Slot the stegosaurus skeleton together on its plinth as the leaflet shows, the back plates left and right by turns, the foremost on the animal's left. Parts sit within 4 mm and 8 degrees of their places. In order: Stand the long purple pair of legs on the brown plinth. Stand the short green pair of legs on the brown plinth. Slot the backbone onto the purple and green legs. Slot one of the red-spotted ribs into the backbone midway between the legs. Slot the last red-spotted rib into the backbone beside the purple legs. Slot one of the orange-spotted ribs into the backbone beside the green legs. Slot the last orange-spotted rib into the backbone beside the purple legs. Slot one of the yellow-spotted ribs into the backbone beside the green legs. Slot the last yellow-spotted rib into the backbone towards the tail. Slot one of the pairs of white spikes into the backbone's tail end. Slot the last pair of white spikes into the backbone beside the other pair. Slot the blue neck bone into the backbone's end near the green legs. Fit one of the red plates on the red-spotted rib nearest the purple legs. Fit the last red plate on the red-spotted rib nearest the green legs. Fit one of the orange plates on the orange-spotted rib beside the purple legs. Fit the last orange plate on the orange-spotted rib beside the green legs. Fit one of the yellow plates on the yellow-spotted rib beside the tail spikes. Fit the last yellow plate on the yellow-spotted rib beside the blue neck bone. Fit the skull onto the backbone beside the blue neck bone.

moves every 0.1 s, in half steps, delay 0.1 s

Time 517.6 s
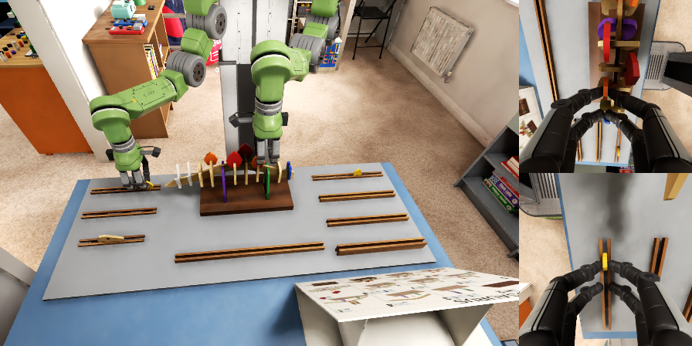C548 R414664386500600500511500401004t518490646i518510647m482510646r482489646e447606455 L509628380501600497488503599005t518510646i518489647m482492646r482507646e538587449

R501496502i500500499m500496500r500504500 L502484504500506500500t500503500i500496500m500495501r500506501
R503480501m500496500r500504500 L505478504500512500500i500498500m500496501r500504501
R503460501t500506498i500492497m500494497r500506497 L506476503500520500500
R509440500t500517492i500477488m500480488r500520488 L509476504500528500500
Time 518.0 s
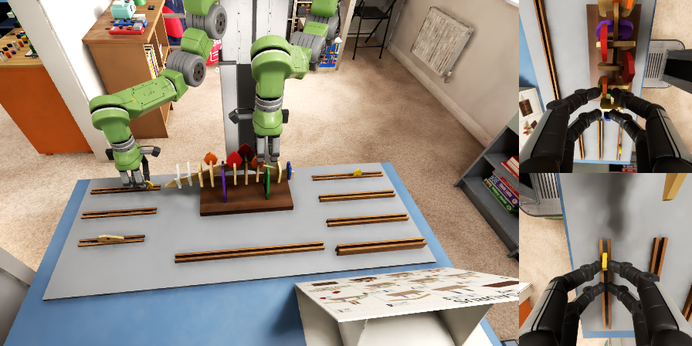C548 R414662386500600500511500401005t518489647i518510647m482507647r482493647e447605455 L509625380501600497492503600014t518515646i518485646m482487646r482513646e538586449

R520428499t500525486i500465478m500468478r500532478 L510478506500534500500r500501500
R538416491t500526484i500463475m500466475r500534476 L511482508502536499500
R561412487 L512486505502538499500
R582412480 L512492505502538499500
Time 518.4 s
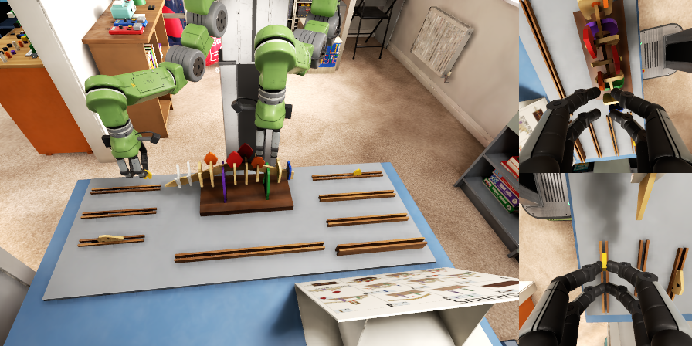C548 R419646384500600500511500401000t518492646i518507646m482505645r482495645e448598454 L511620381500600497518502598014t518515646i518485647m482486647r482515646e539584449

R600416475502498499500m500467477 L512496505500538500500
R610426472 L512500505500538500500
R612436473502498499500 L510502506502538499500
R606452474 L511506508501538497500
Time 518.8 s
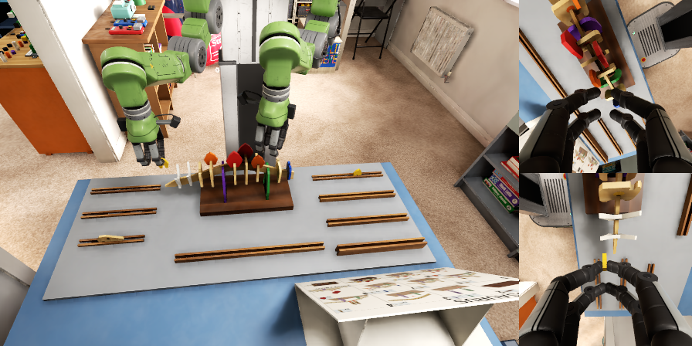C548 R437632380500600500512500401000t518492645i518507646m482505645r482495645e451592452 L513620381500600498541502591014t518515646i518485647m482486647r482515646e540585450

R596468477 L511508508500538500500
R577488483 L510510506500540500500e506500508
R554502488500498500500 L510510506502538499500
R529516494 L510510506502538499500
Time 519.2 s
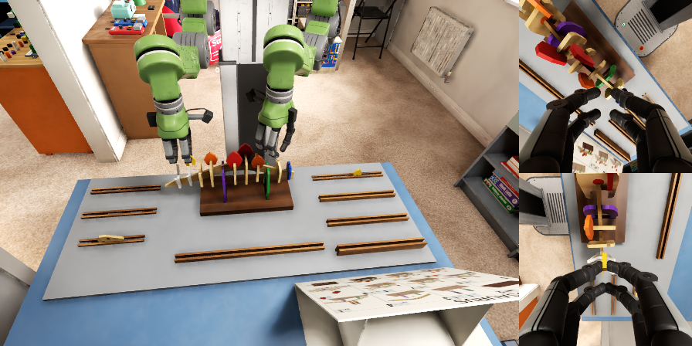C548 R456625375499600501512501401000t518492645i518507646m482505645r482495645e455588447 L515622382500600498565501576014t518515646i518485647m482486647r482515646e541586451

R513520500 L510514506500538500500
R503514501 L510514506500538500500e505510504
R501504502499500498500 L510514506500538500500e505506506
L510514506500538500500e505504506
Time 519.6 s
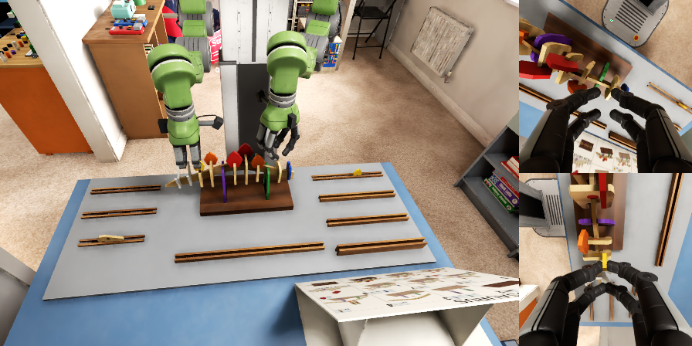C548 R460628374499600501513502401000t518492645i518507646m482505645r482495645e456590446 L517625383500600499583501555014t518515646i518485647m482486647r482515646e542588452

L511516508502538499500e505506506
L510516506502538499500e505506504
L510518506500536500500t500498500i500503500m500503500r500498500e505508506
L509520504500532500500t500495500i500505500m500505500r500496500e506510508
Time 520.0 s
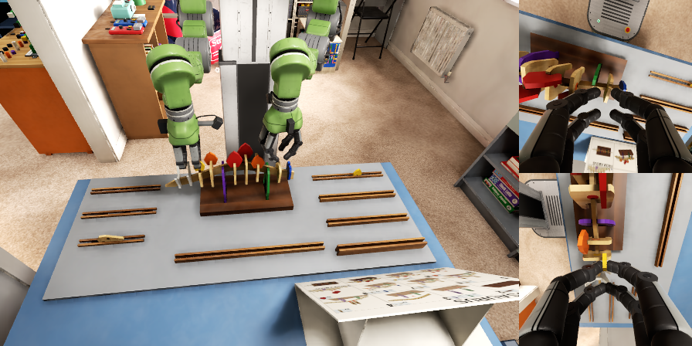C548 R461628374500600501513501401000t518492645i518507646m482505645r482495645e456590446 L518628384500600500595500531014t518515646i518485647m482486647r482515646e543589454

L506520503500524500500m500505500r500496500e503508505
L505518504500516500500t500495500i500505500m500505500r500495500
L502514504500510500500t500495500i500505500m500505500r500495500
Lt500495500i500505500m500505500r500495500
